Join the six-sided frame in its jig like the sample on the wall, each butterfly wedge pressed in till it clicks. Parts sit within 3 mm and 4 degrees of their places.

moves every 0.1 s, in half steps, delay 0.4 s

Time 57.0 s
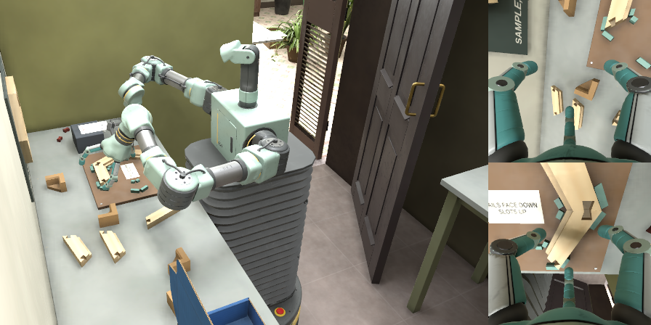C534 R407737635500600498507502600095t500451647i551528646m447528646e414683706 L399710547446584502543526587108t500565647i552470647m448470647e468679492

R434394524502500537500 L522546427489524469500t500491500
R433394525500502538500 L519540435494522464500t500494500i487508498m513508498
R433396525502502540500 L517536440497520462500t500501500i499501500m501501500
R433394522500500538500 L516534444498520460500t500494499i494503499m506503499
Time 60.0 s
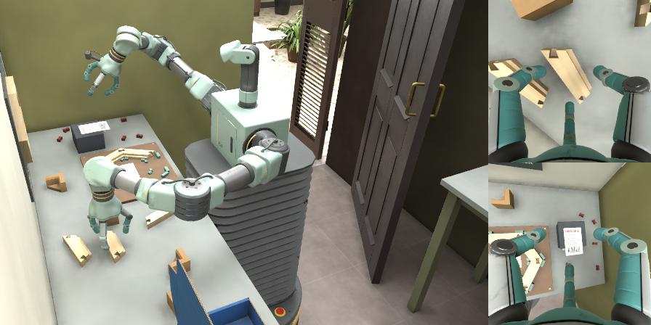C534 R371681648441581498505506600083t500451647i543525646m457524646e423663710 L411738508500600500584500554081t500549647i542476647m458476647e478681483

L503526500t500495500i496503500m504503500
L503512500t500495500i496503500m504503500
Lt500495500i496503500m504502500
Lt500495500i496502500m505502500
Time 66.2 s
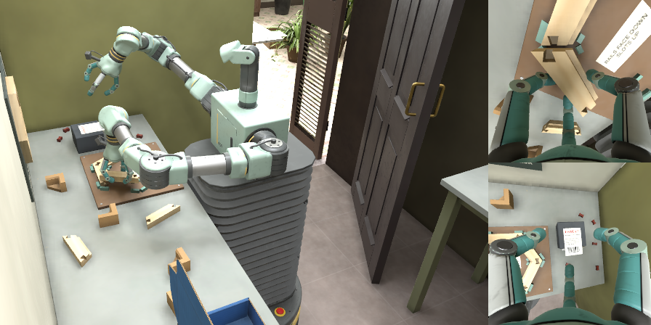C534 R371681648441581499505505600083t500451647i543525646m457524646e423662710 L404735580498600501506499600046t500537647i523484645m477484645e448688525

L506520497
L503514500
L501510501
L500510503
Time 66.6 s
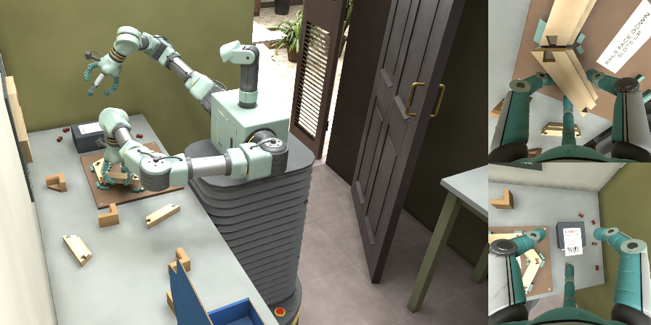C534 R371681648441581499505505600083t500451647i543525646m457524646e423662710 L404737580499600502506498600046t500537647i523483645m477484645e448689524

L501514501
L500516500
L501516499
L501512499
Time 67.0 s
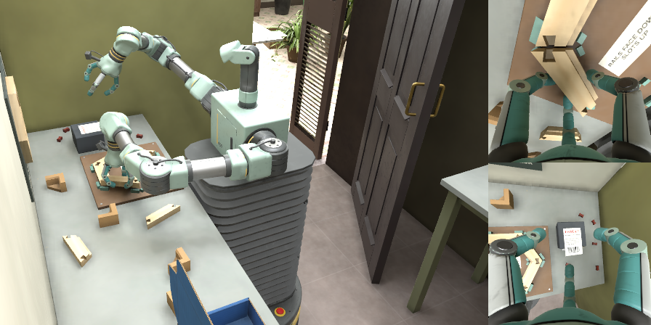C534 R371681647441581499505505600083t500451647i543525646m457524646e423662710 L404741580499600502506498600046t500537647i523483645m477484645e448692524

hold
L503502500
hold
hold
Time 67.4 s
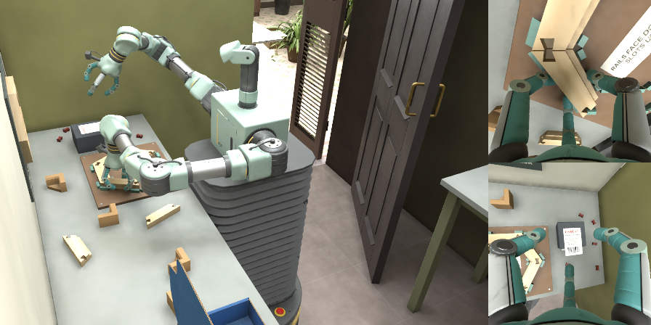C534 R371681648441581499505505600083t500451647i543525646m457524646e423662710 L404744580499600502506498600046t500537647i523484645m478484645e448694524

hold
Lt500495499i498503499m501503499
Lt500501500i500501500m500501500
Lt500502500i501499500m499499500
Lt500503500i503499500m497499500
Lm497498500
hold
Lm497499501
hold
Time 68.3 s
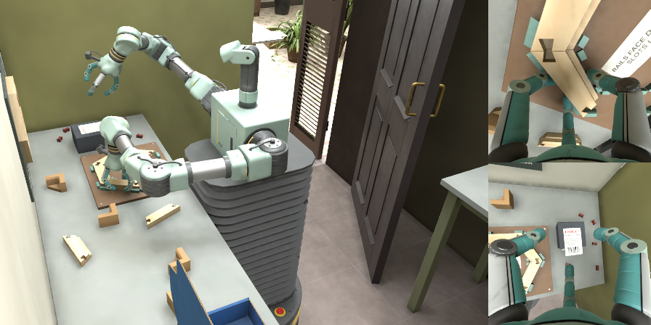C534 R371681647441581499505505600083t500451647i543525646m457524646e423662710 L404744580498600502506498600048t500539647i523483645m478483645e448695524

hold
Lt500499500m497499501
Lt500498500
hold
Lt500498500
Lm497498501
L503496497t500506500i510495501m486493501
L503492497t500513499i515493501m478490501
L504484499t500512499i515494501m475490500e498498504
L504480499t500506500i515495501m475491500e498496504
L504468499t500500501i515496501m477493500
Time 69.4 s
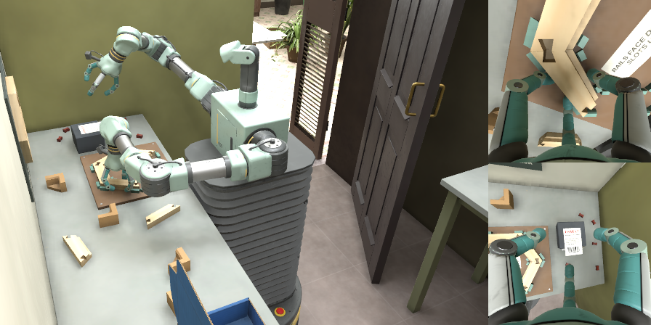C534 R371681648441581499505505600083t500451647i543525646m457524646e423662710 L404744580499600502506498600051t500539647i526482645m475482645e448694524

L502452496t500499500i514497500m485498499
L498438483501504504500t500499500m504504501
L497432465501510510500i500501500m511506501
L494434448501516521500i496501500m512505501
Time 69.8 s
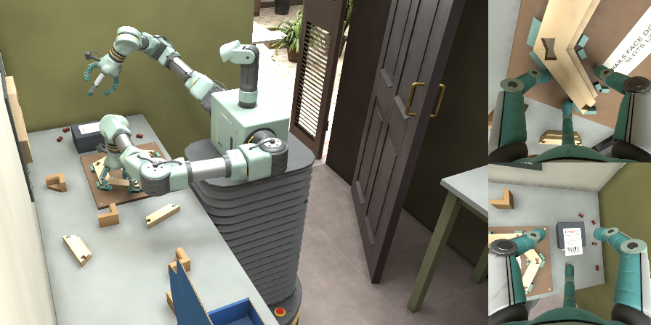C534 R371681647441581499505505600083t500451647i543525646m457524646e423662710 L404743580499600502506498600080t500551646i535476646m457472646e448694524

L495444436499520531500
L493456432498522538500i497501500m503501500e534494426
L490466429495522541500m502501500e539502425
L489474428492520541500e540508429
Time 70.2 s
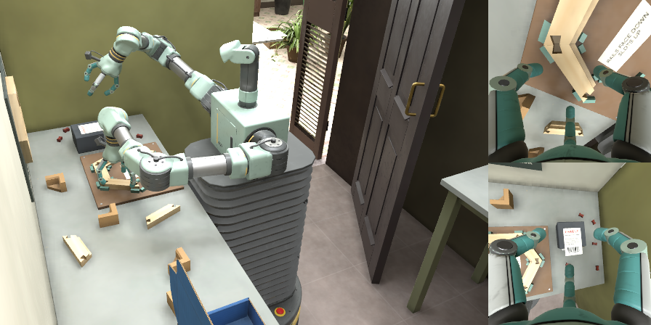C534 R371681648441581499505505600083t500451647i543525646m457524646e423662710 L403734578497600503509498600091t500549647i548474646m450473646e449687522

L489482428489520541500i499500500e544514428
L491486426486518541500
L491490426482518539500
L489496416479520533500
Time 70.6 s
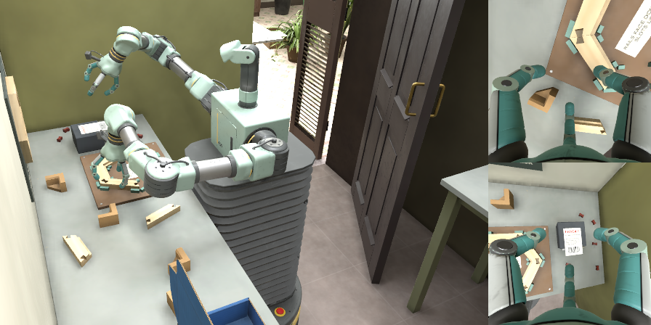C534 R371681647441581499505505600083t500451647i543525646m457524646e423662710 L401725566476597503521502598083t500549647i543475646m457475646e455685509

L483498401473522523500
L480496392473524506500
L479498396475522488500
L480498406481522471500
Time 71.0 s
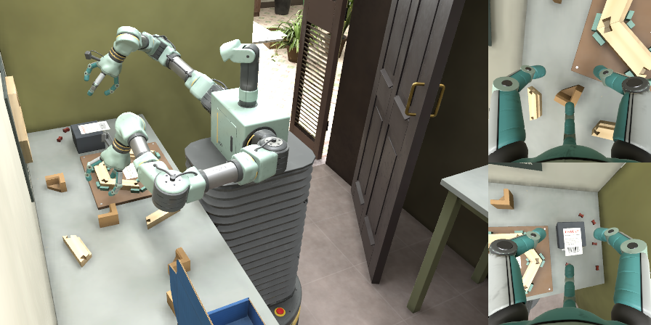C534 R371681647441581499505505600083t500451647i543525646m457524646e423662710 L398722553453588500530516594083t500549647i543475647m457476646e463686496

L481504416484520463500e496468510
L481508422487520460500e484472521
L482516423491520459500
L482522426494520459500
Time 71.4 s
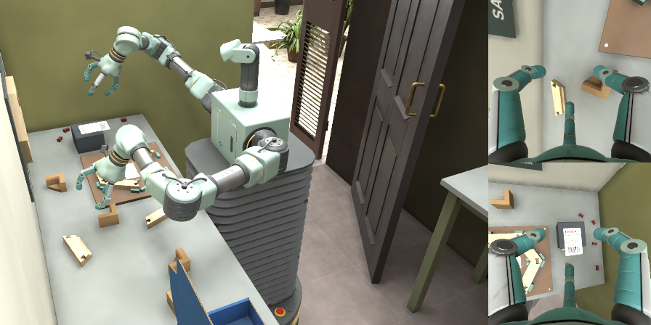C534 R371681647441581499505505600083t500451647i543525646m457524646e423662710 L394722535447584493541533585082t500549647i543475647m457476646e472685488

L483530427498522460500
L485540432501522463500
L486546430501522469500
L489548439499518479500
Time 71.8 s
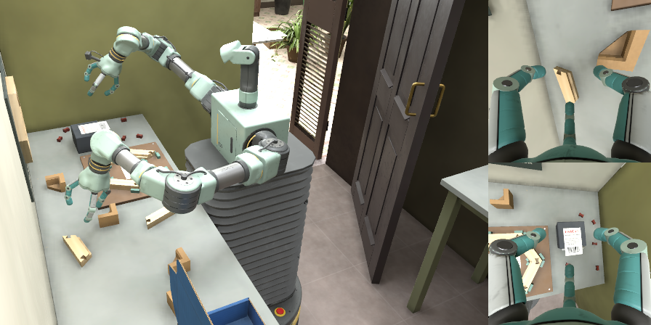C534 R371681648441581499505505600083t500451647i543525646m457524646e423662710 L391725521467594491559528576082t500549647i543475647m457476646e470679490

L494542456
L498528474
L502514490500502500500
hold
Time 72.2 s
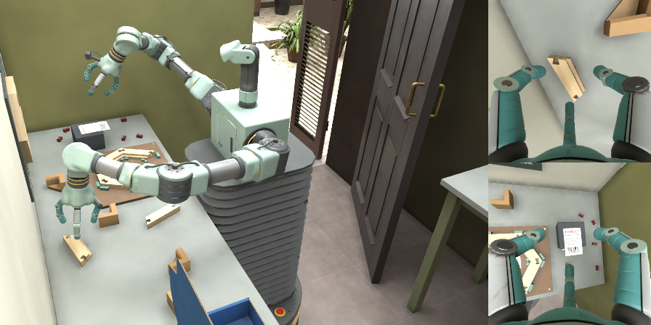C534 R371681647441581499505505600083t500451647i543525646m457524646e423662710 L388733507491599494574511566082t500549647i543475647m457476646e463679499

hold
hold
hold
hold
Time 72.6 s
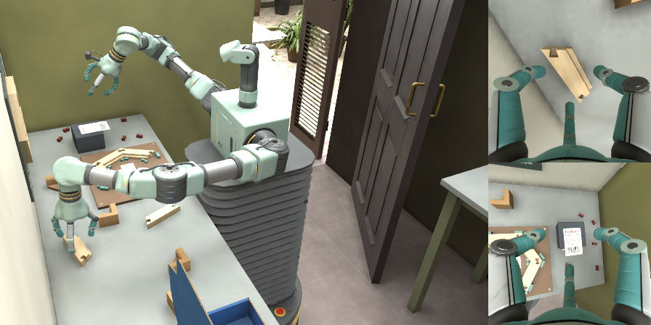C534 R371681647441581499505505600083t500451647i543525646m457524646e423662710 L387738502494600495577508564082t500549647i543475647m457476646e462681500

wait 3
L503508494t500495500i496503500m504502500
L503522489
L502536487t500495500i496503500m504502500
L500540492t500495500i496502500m504502500
L502534496t500495500i496502500m504502500
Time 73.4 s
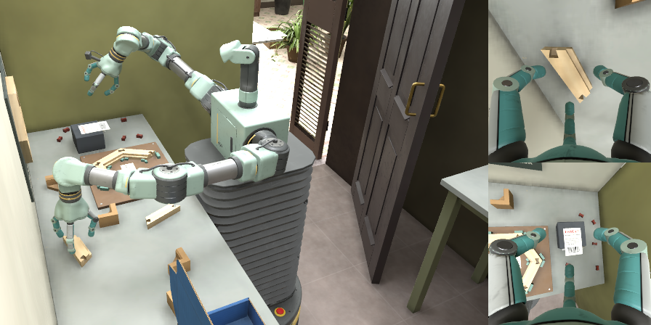C534 R371681648441581499505505600083t500451647i543525646m457524646e423662710 L387738503493600495577509563081t500549647i542475647m458476646e462681500

L501522499t500495500i496502500m504502500
L503510500t500495500i496502500m504503500
L503502500t500494500i496502500m504503500
Lt500494500i496502500m504503500
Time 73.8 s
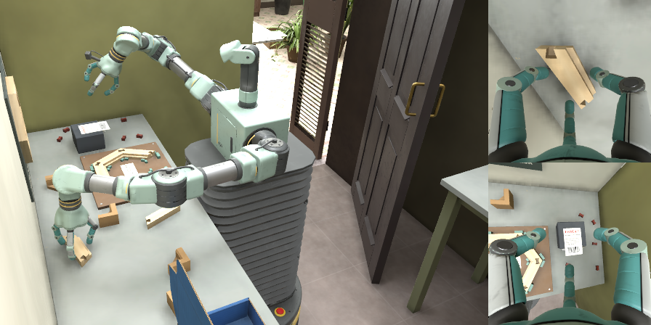C534 R371681647441581499505505600083t500451647i543525646m457524646e423662710 L386744501494600495577508563071t500543647i538478647m462478647e461684499

Lt500498500i496503500m504502500
Lt500500499i496503500m500499500
Li496503500m499500500
Li496503500
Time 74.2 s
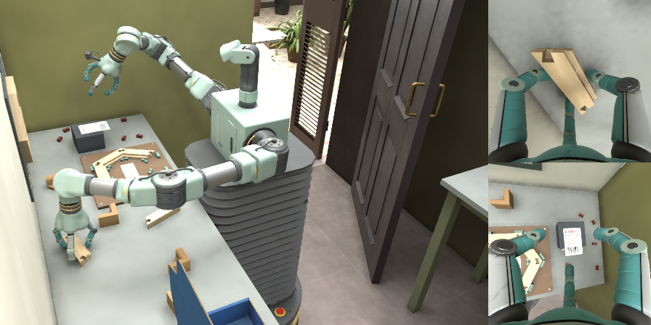C534 R371681648441581499505505600083t500451647i543525646m457524646e423662710 L386746501494600495577508563060t500537647i534480647m466481647e461686500

L504494499t500497499i498502499m504503499
L504488499t500493499i494504498m508505498
L504478499t500489498i491506497m512507497
L503466500i491507497
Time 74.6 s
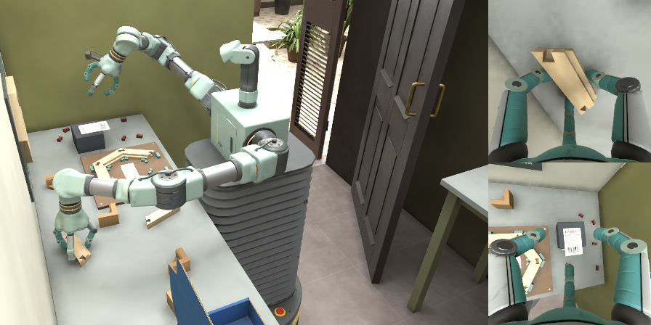C534 R371681647441581499505505600083t500451647i543525646m457524646e423662710 L386747501494600495577508563058t500538646i530482647m467481647e461686500

L504458502t500489498i491507497m509507497
L504460502
L506468500
L504482499
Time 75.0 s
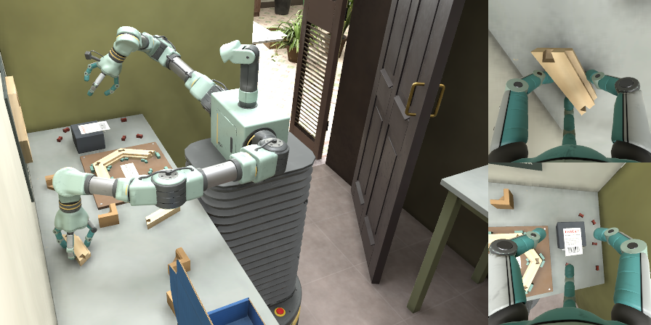C534 R371681647441581499505505600083t500451647i543525646m457524646e423662710 L386745501493600495577509563051t500536646i527482646m473482646e461685500

L504490499
hold
hold
hold
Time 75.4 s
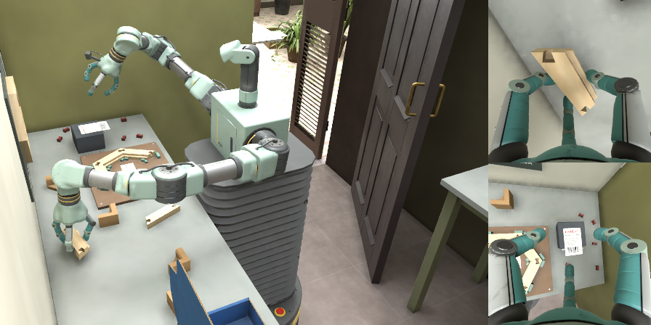C534 R371681648441581499505505600083t500451647i543525646m457524646e423662710 L386739501493600495577509563047t500536647i524483645m476483645e461681500

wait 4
L507486504
L510472510499496501500
L516450523500488506500
L523436536500480508500e519478482
L526432545501472516500e530478471
L527436546502468523500e531486465
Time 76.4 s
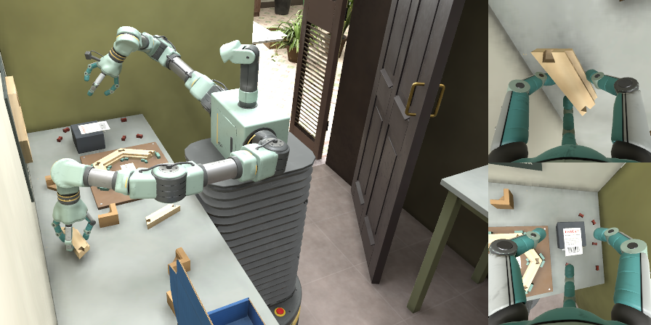C534 R371681647441581499505505600083t500451647i543525646m457524646e423662710 L387737501494600495577508563047t500536647i523483645m476483645e462680500

L527444546502464528500i496507498m504506498
L530448549503466530500
L530454552505466531500
L533460555508466531500
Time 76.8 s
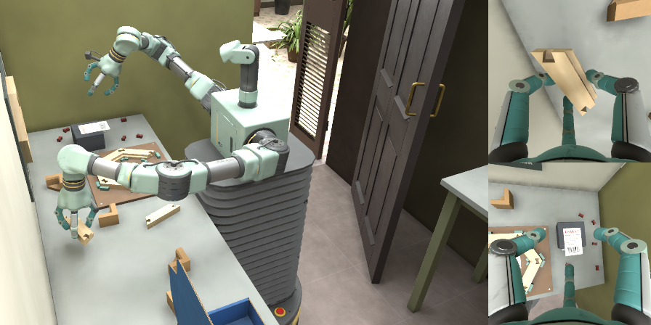C534 R371681648441581499505505600083t500451647i543525646m457524646e423662710 L389728506489599493570512571047t500536647i523483645m476483645e465676496

L532468557511466531500
L535474560513468531500
L535482563518468530500
L535486563519470529500
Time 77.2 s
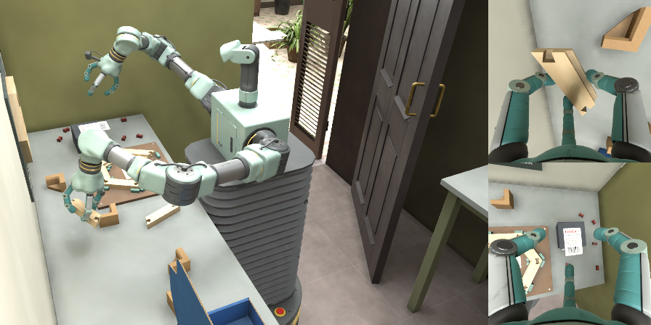C534 R371681647441581499505505600083t500451647i543525646m457524646e423662710 L393719515474596491550522584047t500536647i523483645m476483645e471674490

L535492563522470529500
L535496563522472529500e494538500
L536498567525472523500
L536498570529470516500e484524510
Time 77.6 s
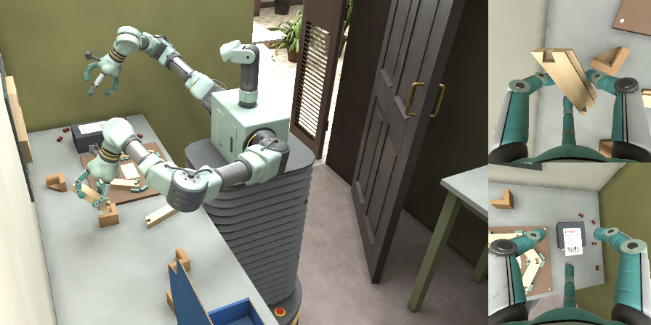C534 R371681648441581499505505600083t500451647i543525646m457524646e423662710 L399714527455589490525523594047t500536647i523483645m476483645e475678485

L538498572532470508500e478504521
L539498573534468501500t500489497i496508498m503507499
L539498573534470492500
L535496572531470487500
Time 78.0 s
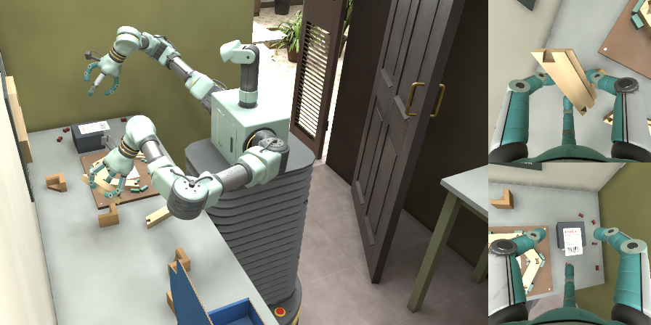C534 R371681647441581499505505600083t500451647i543525646m457524646e423662710 L403714537444582493508514599047t500536647i523483645m476483645e475682485

L532496566527472479500
L530496563523472472500
L530496560521472469500
L528500562518470469500
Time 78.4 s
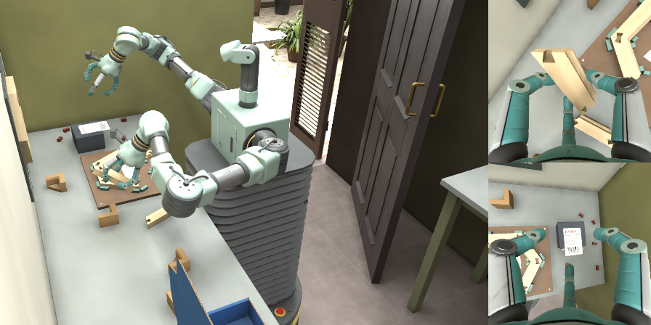C534 R371681648441581499505505600083t500451647i543525646m457524646e423662710 L410714552444583499486492599047t500536647i523483645m476483645e469683491

L528504562515468469500
L530508563513468471500
L530512560512468469500
L530518560509468469500e467502559
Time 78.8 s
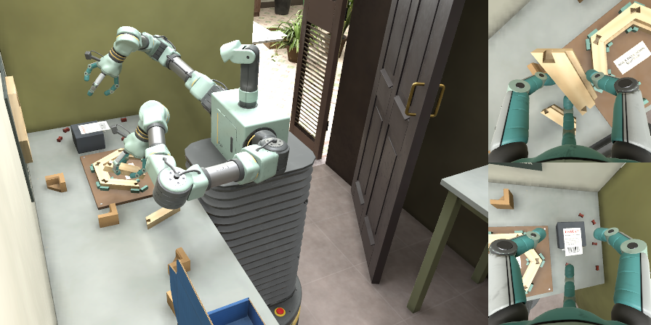C534 R371681647441581499505505600083t500451647i543525646m457524646e423662710 L415714562455589502470482594047t500536647i523483645m476483645e463682497

L527524557505466470500e469506560
L525532556502466470500
L526538553499464470500
L524546549498464472500i497509498m504507498e476520556
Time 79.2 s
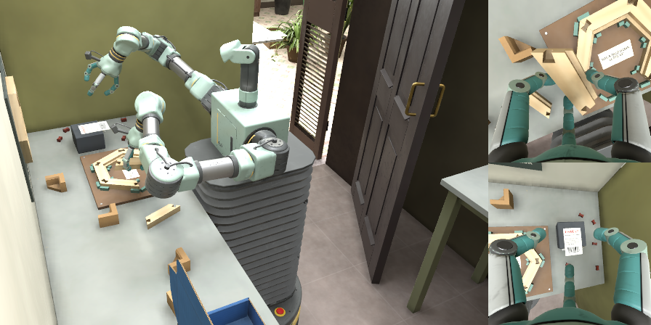C534 R371681648441581499505505600083t500451647i543525646m457524646e423662710 L421716574474597504446483583047t500536647i523483645m476483645e455682510

L524554549496466479500
L524562546498470486500
L520556536499480493500
L514544520
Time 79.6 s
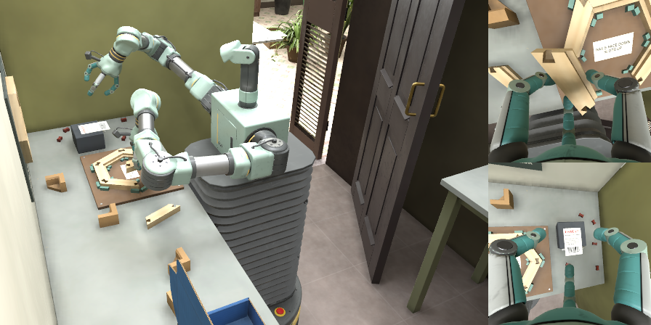C534 R371681648441581499505505600083t500451647i543525646m457524646e423662710 L425721583490599502430492571047t500536647i523483645m476483645e451684519

L507524507
hold
L503500500501500501500
hold
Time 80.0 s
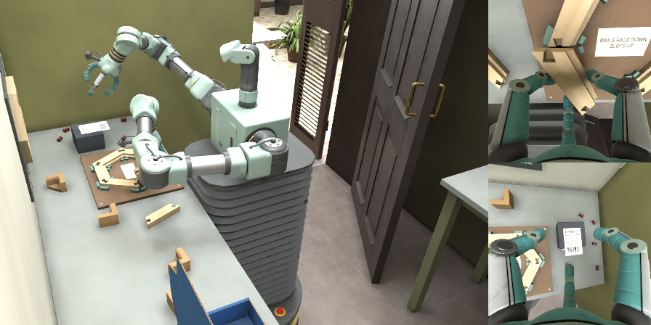C534 R371681648441581499505505600083t500451647i543525646m457524646e423662710 L429732591501600499417502556047t500537647i524484645m476483645e447690527

hold
hold
hold
hold
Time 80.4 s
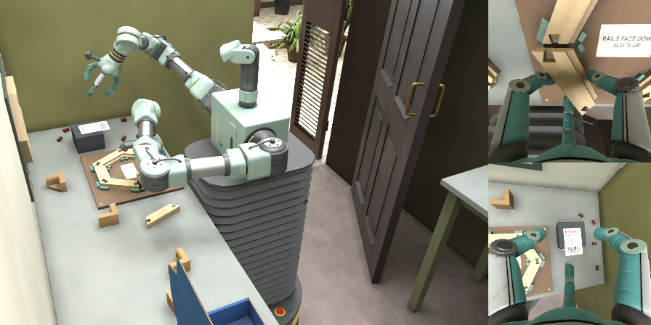C534 R371681647441581499505505600083t500451647i543525646m457524646e423662710 L429735593501600499417502555047t500537647i524484645m476483645e447693527

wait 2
L503506500499498499500
L503516500500498497500
L501522501
L501520501i497507498m503508498
L500514500
L500510497
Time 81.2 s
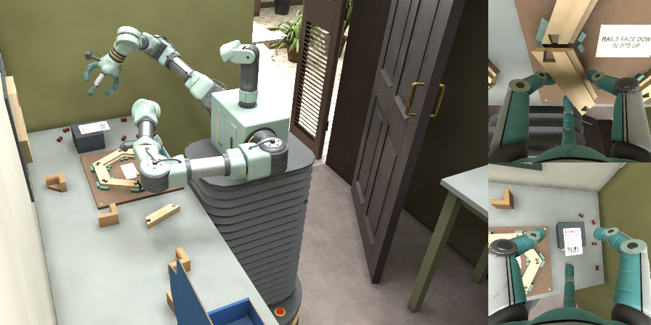C534 R371681647441581499505505600083t500451647i543525646m457524646e423662710 L429736593501600499416502555047t500537647i524484645m476483645e447693527

L500510497
L500514497
L501516499
L501516499
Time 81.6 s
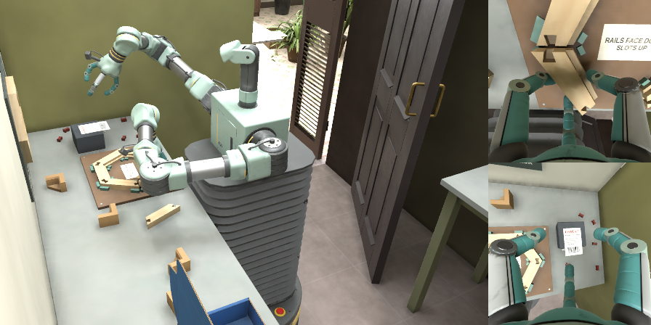C534 R371681647441581499505505600083t500451647i543525646m457524646e423662710 L429739593502600500416502555047t500537647i524484645m476484645e447696528

L503512500
L503506500
hold
hold
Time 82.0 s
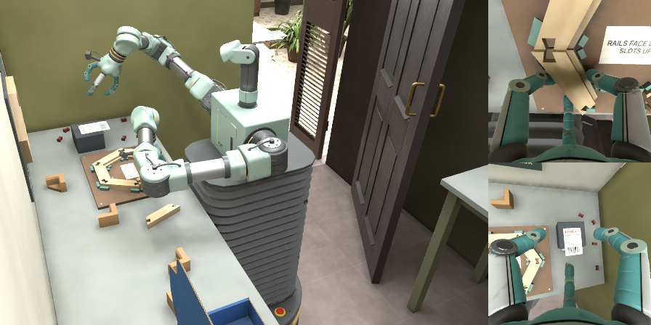C534 R371681648441581499505505600083t500451647i543525646m457524646e423662710 L428743593502600499416502555047t500537647i524484645m476484645e447698527

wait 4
L503496497503500506500
L503494497505502509500
hold
L503498500
